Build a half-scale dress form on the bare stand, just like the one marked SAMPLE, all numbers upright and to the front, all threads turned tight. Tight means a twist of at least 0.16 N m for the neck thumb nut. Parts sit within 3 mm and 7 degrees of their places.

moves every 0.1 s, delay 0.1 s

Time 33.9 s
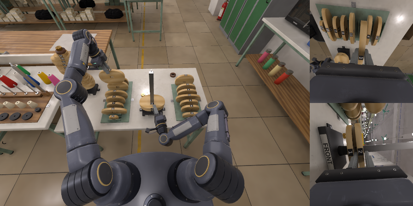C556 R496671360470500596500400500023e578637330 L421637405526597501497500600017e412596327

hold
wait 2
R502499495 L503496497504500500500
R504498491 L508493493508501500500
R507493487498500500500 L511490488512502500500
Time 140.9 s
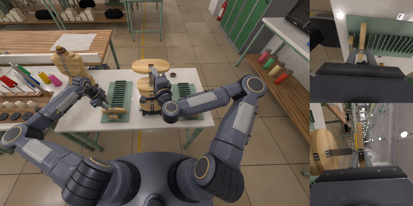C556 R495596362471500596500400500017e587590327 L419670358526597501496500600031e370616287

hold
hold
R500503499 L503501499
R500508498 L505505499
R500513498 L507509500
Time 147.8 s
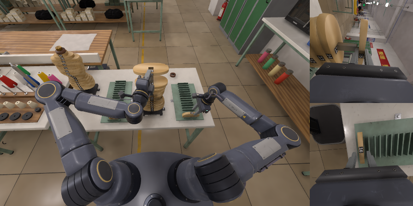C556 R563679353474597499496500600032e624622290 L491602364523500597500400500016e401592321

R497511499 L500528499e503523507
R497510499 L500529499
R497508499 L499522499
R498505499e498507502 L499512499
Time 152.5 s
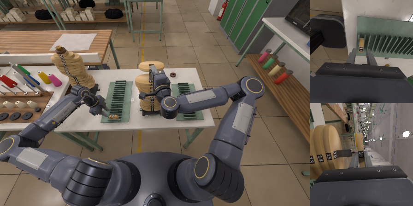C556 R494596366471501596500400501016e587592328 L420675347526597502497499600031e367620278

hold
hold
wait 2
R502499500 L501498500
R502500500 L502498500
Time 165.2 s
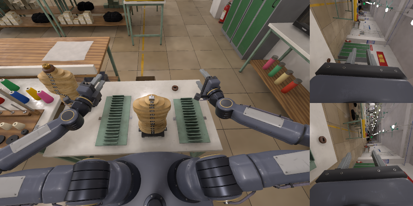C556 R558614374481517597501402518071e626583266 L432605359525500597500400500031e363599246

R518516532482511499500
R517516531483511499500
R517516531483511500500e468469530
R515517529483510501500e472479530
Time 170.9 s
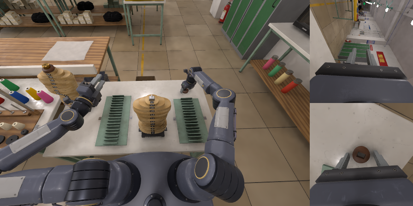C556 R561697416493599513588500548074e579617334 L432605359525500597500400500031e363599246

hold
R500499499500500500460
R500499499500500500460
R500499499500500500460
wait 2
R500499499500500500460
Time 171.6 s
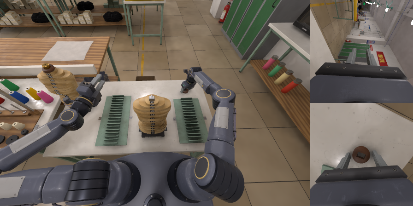C556 R561697416493599513588500548062e579617334 L432605359525500597500400500031e363599246

R500499499500500500490
R500499499500500500490
R500498499500500500490 L500500499500500500521
R500493498 L498504502497499498500
R498486496 L495510506494499497500
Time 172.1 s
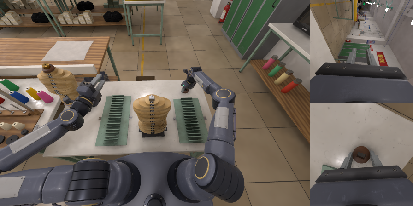C556 R561697416493599513588500548053e579617334 L432605359525500597500400500031e363599246

R494476490 L493518509489498495500
R489468483 L494526511485496494500
R485462474 L504529508482495495500
R481460469 L513532505481494497500
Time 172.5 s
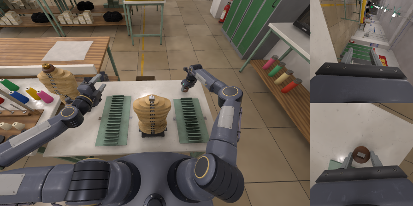C556 R558688412493599514588500548053e584609332 L430612362522512597492401514052e364593249

R480461467 L519532502481494499500
R479461467 L520532501480494499500
R479461467 L521531500481495499500
R479460467 L521531499481495500500e521479543
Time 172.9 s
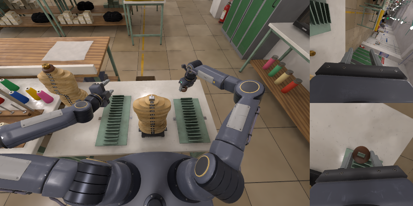C556 R550672399493599514588500548053e592593325 L436626365515538591487409540052e371577264

R479460467 L521532498481494500500e521486544
R478460467 L522532499480494499500e522491544
R479461467499499501500 L522531499480494499500e521498542
R479460467 L522531499480495499500
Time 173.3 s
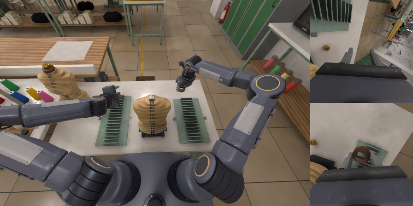C556 R541656386493599514588500548053e594580319 L445640365509562578481424562052e379571283

R479460467e498475485 L522531498481495499500
R478461468e497477486 L521530497481494499500
R478460467e495476485 L522531497480494500500
R478459467e493475485 L523531498480494500500
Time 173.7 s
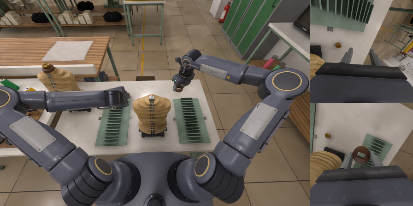C556 R532639372492599513588500548053e593568312 L454653365504581559475444579052e387573299

R479461467e492477485 L522529497481495499500
R478460467500499500500e491478485 L522529497481495499500
R478460467e490479485 L522530497481494499500
R478459468e489480486 L523529497481494499500
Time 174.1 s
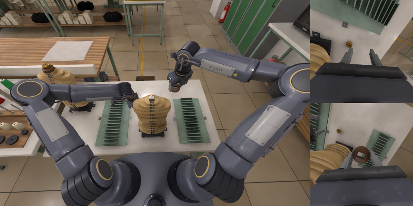C556 R523623358492599513587500549053e591558304 L464666364501594533467469589052e397582314

R479460469e489482487 L521529497483495499500
R478460468e488483488 L519531497484495500500
R478459468e487485489 L513535498488496500500
R478460468 L506536498492498500500
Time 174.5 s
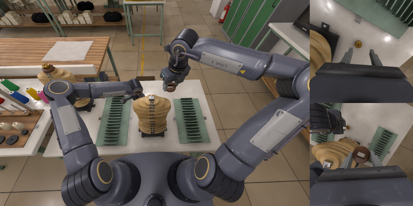C556 R514606345492599514587500549053e586549298 L473680363501600508460493591052e407595325

R477465467 L501528499
R476471466 L500517499499500500500
R477481465 L500507499
R479491469 L500502499
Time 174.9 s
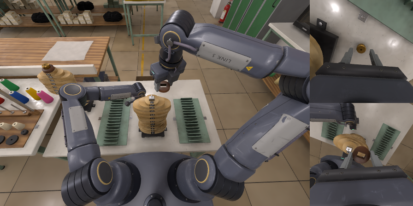C556 R505592332492599513587500549053e580543293 L474692363500600500458500591052e410603328

R486497478
R492500487
R497500494
hold
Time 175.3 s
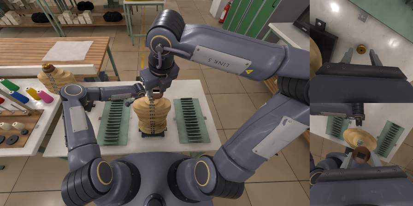C556 R498589322492599513587500549053e577541292 L474692363500600500458500591052e411603328

hold
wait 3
L501499500
hold
hold
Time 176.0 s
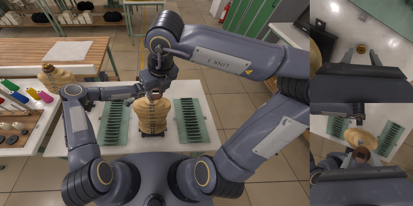C556 R498589322492599513587500549053e577541292 L474692363500600500458500591052e411603328

hold
R498504503 L500502499
R495509507 L500505499500500501500
R492515512500499500500 L499508499
R490519515 L500510498
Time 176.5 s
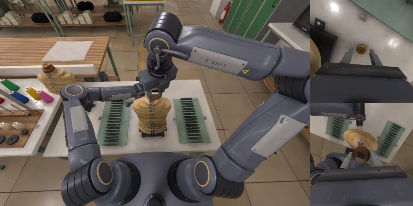C556 R497591324492599513587500549053e576542294 L474693363500600500458500591052e411604329

R492520512 L500509498
R495519507 L500507499
R498517502
R500516500
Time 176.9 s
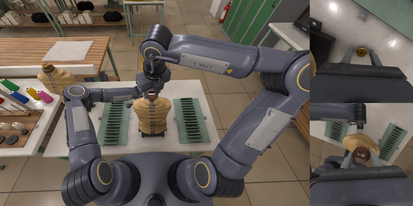C556 R494600329492599513587500550053e574545300 L474697362500600500458500591052e412606329

R501514499
R501511499e501505506
R500508499
R500505499500500500513
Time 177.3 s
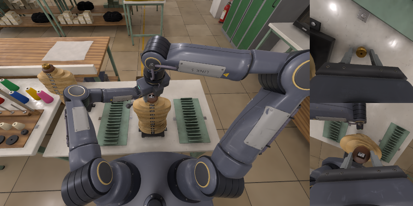C556 R494606329492599513587500550053e574546302 L474697363500600500458500591052e412606329

R500503499
hold
L500500499
hold
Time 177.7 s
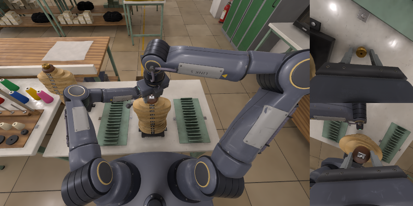C556 R494607329492599513587500550058e574547303 L474697363499600500458500591052e412606329

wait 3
L500499499500500500460
L500499499500500500460
L500499499500500500460
L500499500500500500460
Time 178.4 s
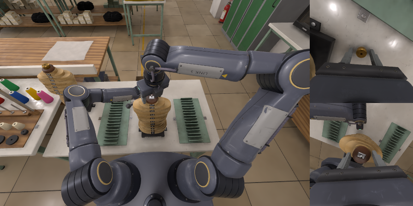C556 R494607329492599513587500550066e574547303 L474697363500600500458500591048e412606329

L500499500500500500467
hold
R500496498 L501496499
R500490498 L500490499500499500500
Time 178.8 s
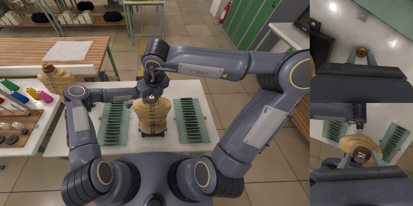C556 R494607329492599513587500550066e574547303 L474697363500600500458500591031e412606329

R500482499 L498477498500496500500e495490497
R501474499 L495463497500492500500
R506472499500498500500 L492452497500488500500
R515476499500495500500 L490446497500484500500
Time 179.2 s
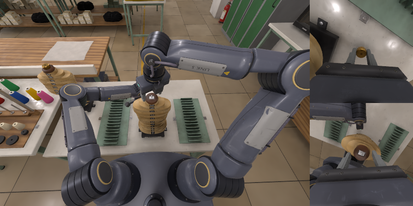C556 R494601329492599513587500550066e574546301 L473689362500600500453500588031e410602327

R528485500500491500500 L489444496500482500500
R541492500500487500500e532502476 L489443495500481500500e489467483
R549498500500484500500e536505471 L489443495500482500500e490470483
R551500500500484500500e535507471 L489445496500482500500
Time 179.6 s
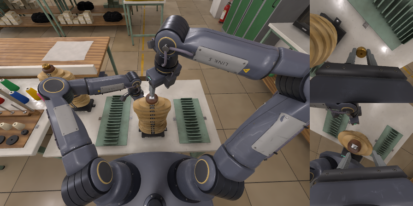C556 R505594330490599512580501560066e582545293 L469666361500600500433500574031e405587321

R552500500500483499500e535510474 L489444496500482500500
R552500500500483499500e535517480 L490445494499482500500
R551500500500483500500 L498447490499482500500
R550500500500484500500 L508449485500482501500
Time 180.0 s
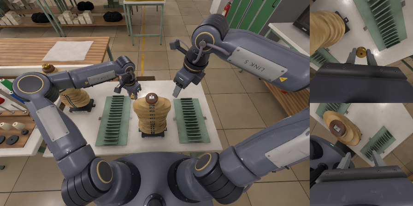C556 R526594330488599510563500578066e597549282 L464643359500600500416500554031e402574313

R545500500500486500500 L516450481500483501500
R534500500500489499500 L520452477500484500500
R520500500500493499500 L522453476500483500500
R507500499 L522453476500483500500
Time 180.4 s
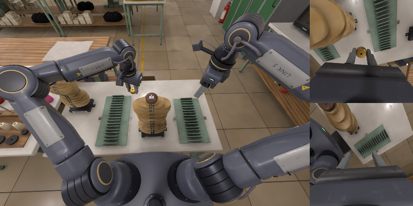C556 R544594331486599507546500589066e609559278 L469622352500600500405500531031e406561306

L522454476500484500500e516480490
L522453475500484500500
L523456474500484500500
L525460473500484500500
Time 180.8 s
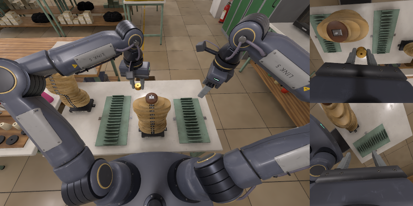C556 R546594331486599507544500590066e610560278 L479603342500600500400500507031e413551301

L526470472500485500500
L527483472500488499500
L522493476500492499500
L514498484500496500500
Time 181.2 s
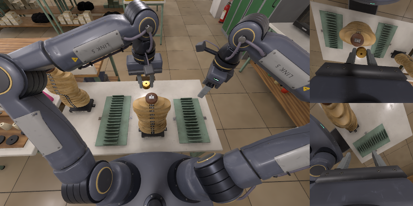C556 R546594331486599507544500590066e610560279 L490590331500600501401500486031e421545298

L506499491499498500500
hold
hold
L499499499
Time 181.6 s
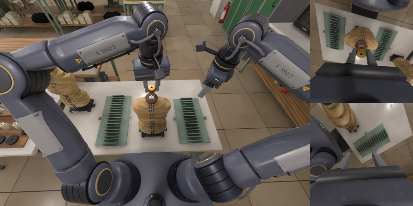C556 R546594331486599507544500590066e610560279 L494590327500600500402500482031e423544297

hold
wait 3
R498499498
hold
hold
